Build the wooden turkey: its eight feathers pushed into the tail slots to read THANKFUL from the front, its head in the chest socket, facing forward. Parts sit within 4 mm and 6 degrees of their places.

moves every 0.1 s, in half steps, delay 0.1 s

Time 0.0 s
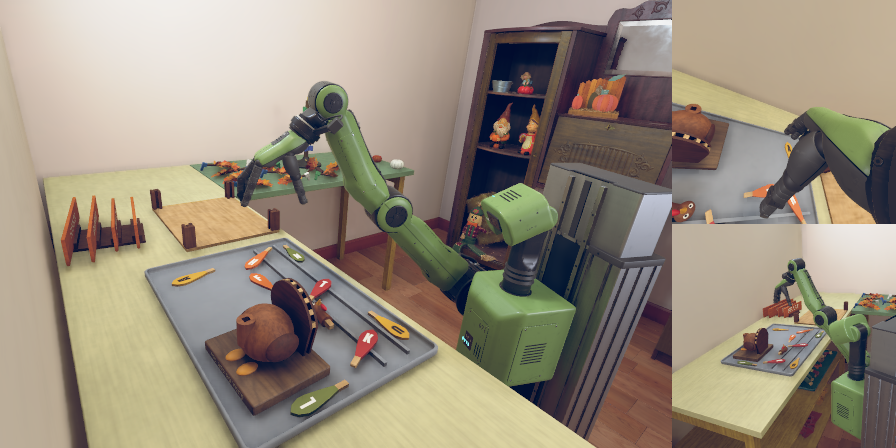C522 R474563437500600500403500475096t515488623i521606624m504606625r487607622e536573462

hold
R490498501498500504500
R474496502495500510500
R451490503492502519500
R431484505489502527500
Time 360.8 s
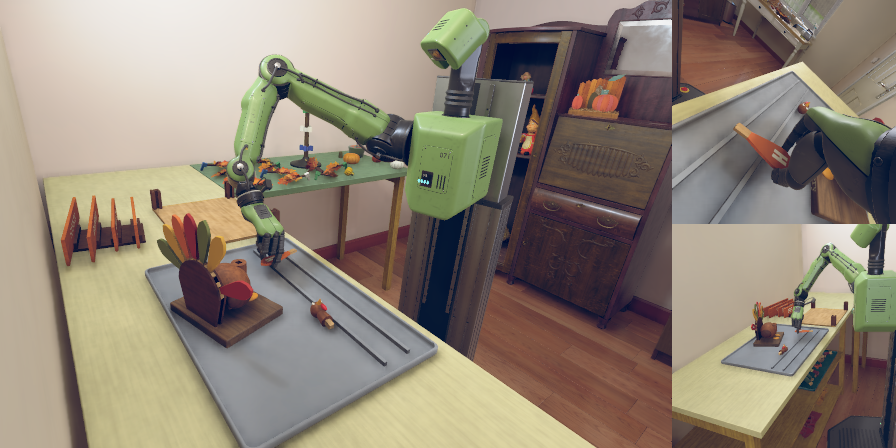C522 R466610464496600493573498432016t515525624i515568625m507544563r490543556e462508526

R469496491492486517500
R482502496495494511500
hold
hold
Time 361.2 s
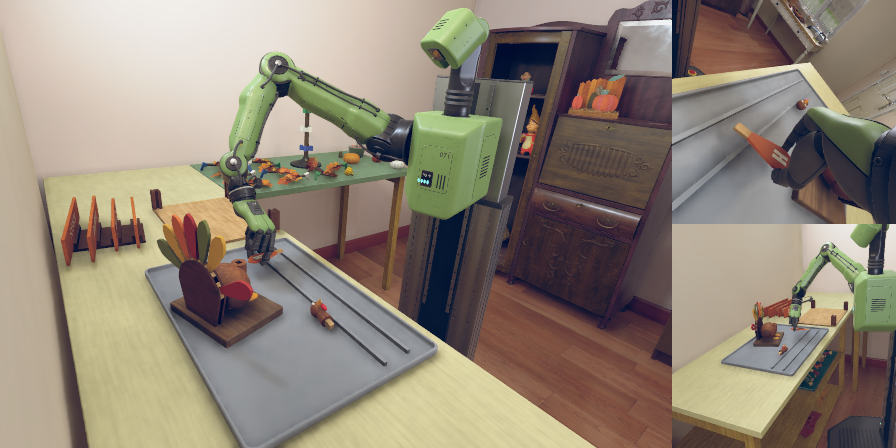C522 R460609462487598488578502438016t515525624i515568625m507544563r490543556e463506524

hold
R500498500
R500492500
R500484500
R500476500e500478500
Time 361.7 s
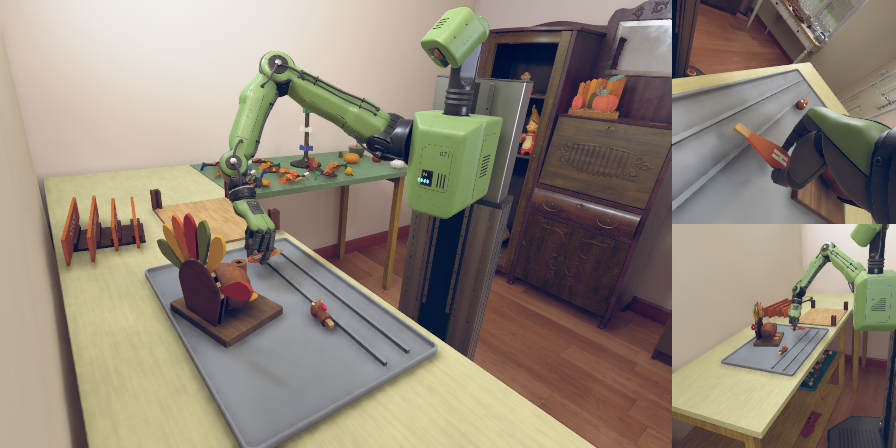C522 R460608462487598488578502438016t515525624i515568625m507544563r490543556e463506524

R502470500e500472502
R500464500e500464502
R500456500e500460500
R500450500e502454500
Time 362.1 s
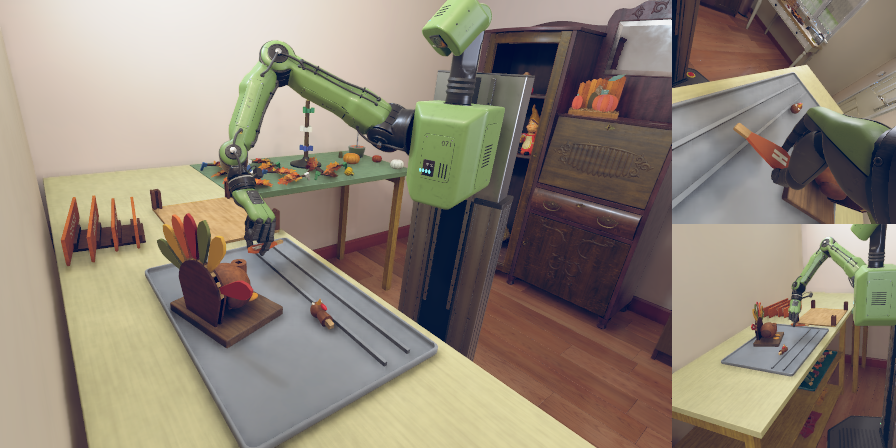C522 R460600462488598488578502438016t515525624i515568625m507544563r490543556e463497524

R502444500e502452502
R502444500e502452502
R500448502e502454500
R500450502e500454500
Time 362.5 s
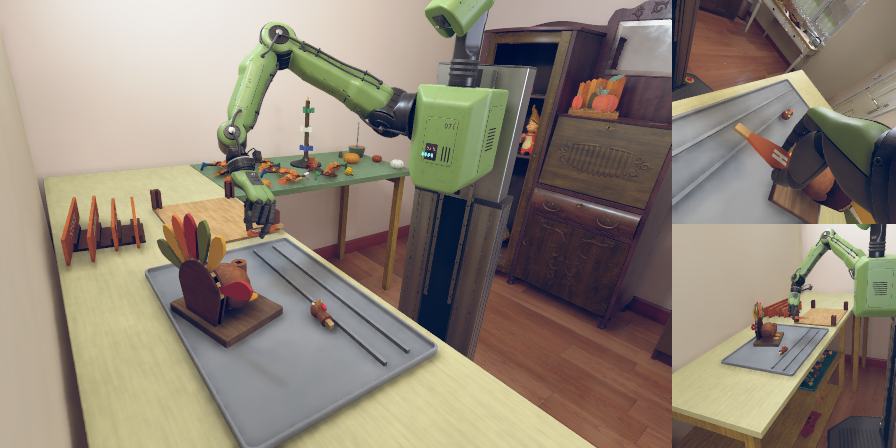C522 R460588462488599488578501438016t515525624i515568625m507544563r490543556e463486525

R502452502e500456500
R502454502500500502500e500456500
R501456504e500458502
R501454504e500456500
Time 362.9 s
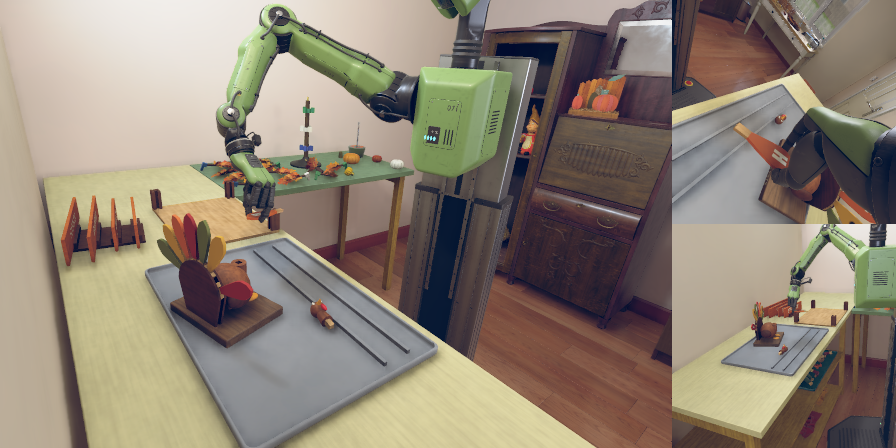C522 R460580462488598487578501438016t515525624i515568625m507544563r490543556e463479525

R502452502e500454500
R502452502e500454498
R502452502e500454500
R502452502e500454500
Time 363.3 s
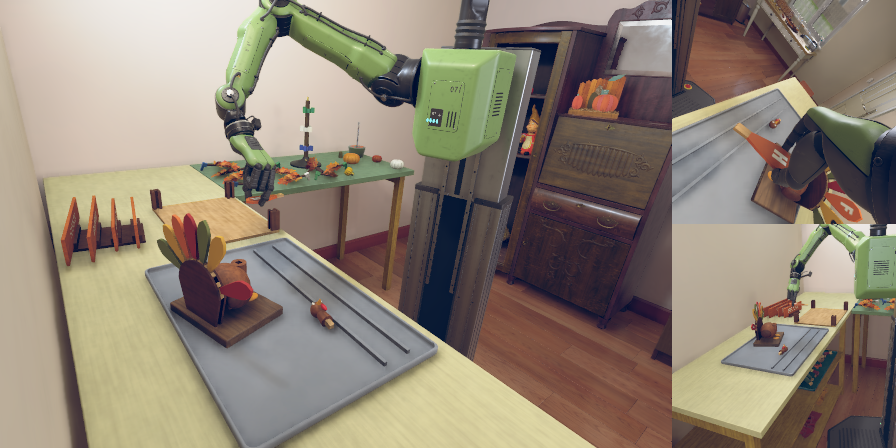C522 R460568462488598487578501438016t515525624i515568625m507544563r490543556e463467525

R500450502e500454500
R502452502e500454500
R502452502e500454500
R502452502e500454500
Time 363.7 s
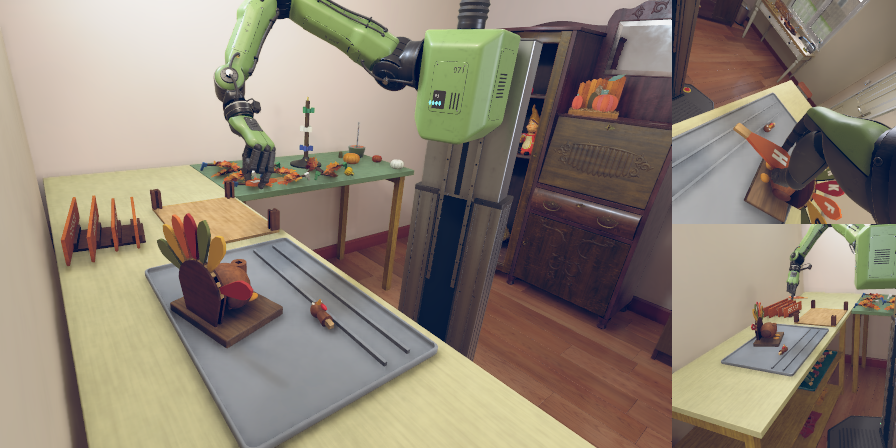C522 R460558462488598487578501438016t515525624i515568625m507544563r490543556e463456525

R500452502e500454500
R502454502e500456500
R502454502e500456500
R502454502e500456500
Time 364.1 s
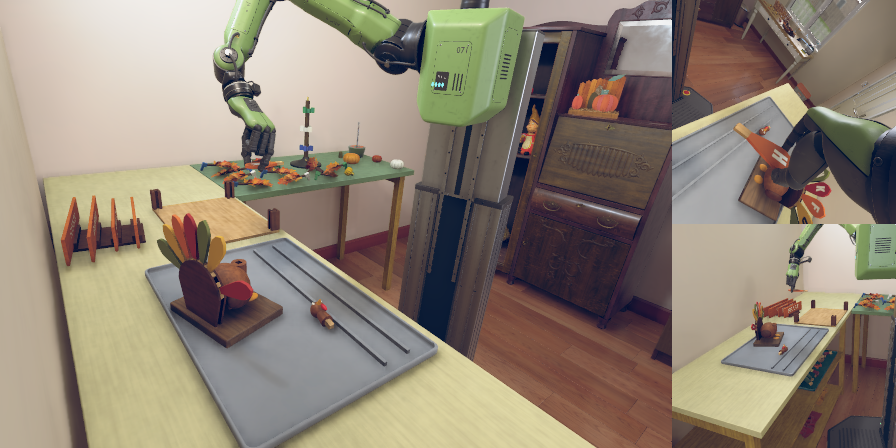C522 R460548462488598487578501438016t515525624i515568625m507544563r490543556e463446525

R500454502e500456500
R500452502e500454500
R502450502e500454500
R502452502e500454500
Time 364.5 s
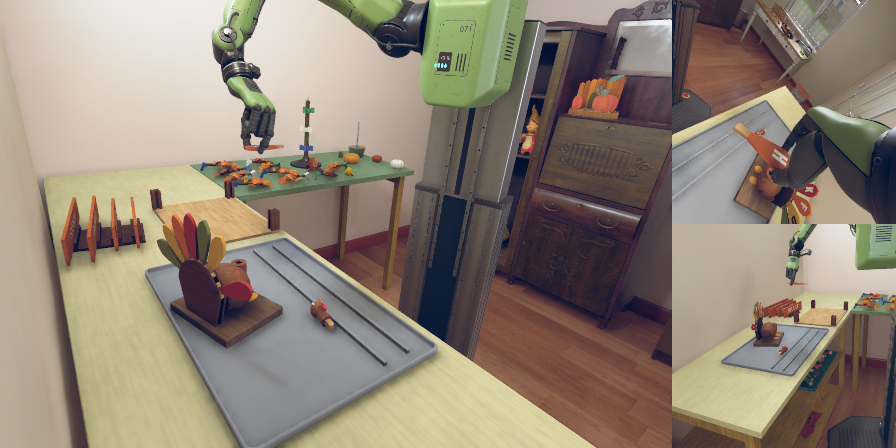C522 R460538462488598487578501438016t515525624i515568625m507544563r490543556e463436525

R502452502e500454500
R502454502e500456500
R502460502e498458498
R502466502e498462498
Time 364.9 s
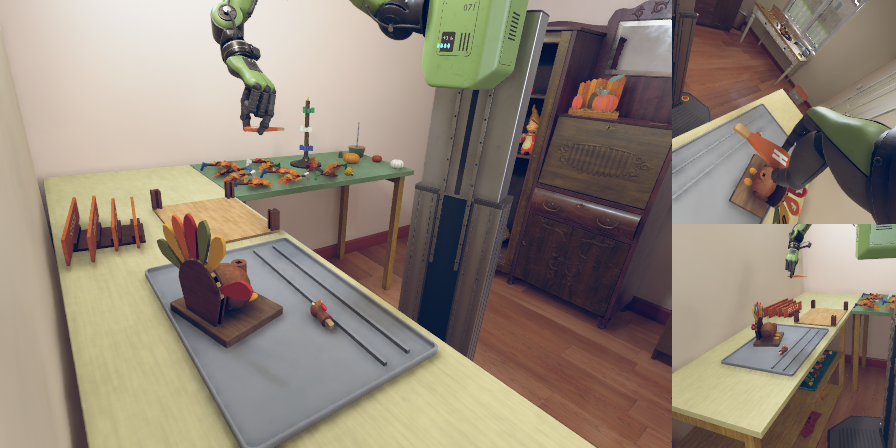C522 R460529462488598487578502438016t515525624i515568625m507544563r490543556e463427525

R500474502e498470498
R500482500e500482500
hold
hold
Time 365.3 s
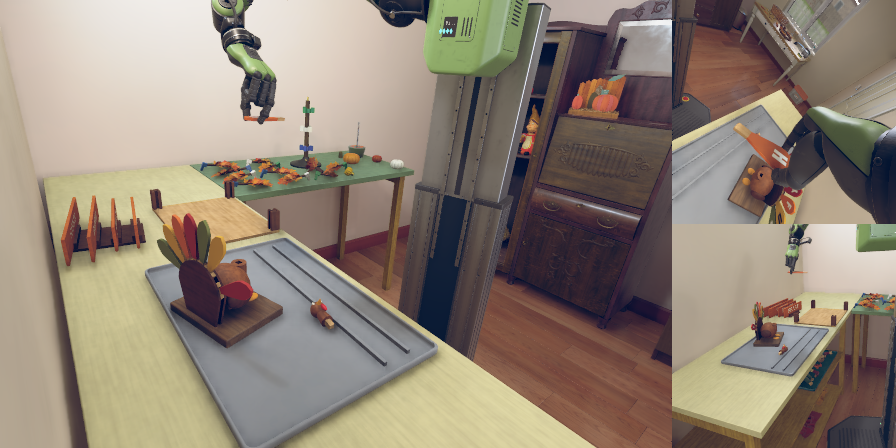C522 R460525463487598487578502438016t515525624i515568625m507544563r490543556e463422525

hold
B500500503
B500500512
B500500527
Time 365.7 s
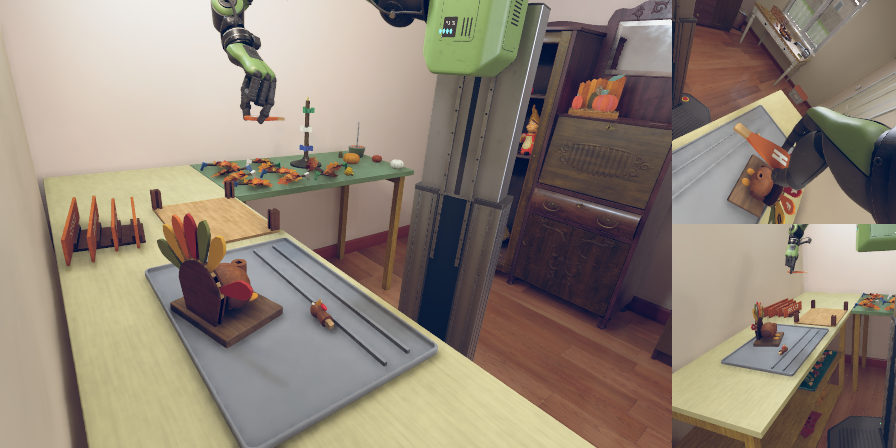C522 R460525461488598487579502439016t515525624i515568625m507544563r490543556e463422523

R500498498 B500500542
R501498496 B500500553
B500500562
B500500570
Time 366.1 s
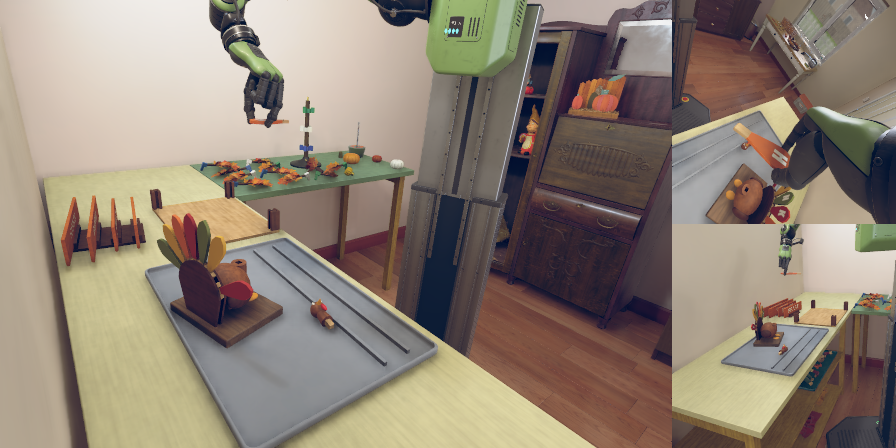C522 R468525443490598485587502451016t515525624i515568625m507544563r490543556e461422505

R503498499 B500500575
B500500576
R503498499500498500500 B500500574
B500500571
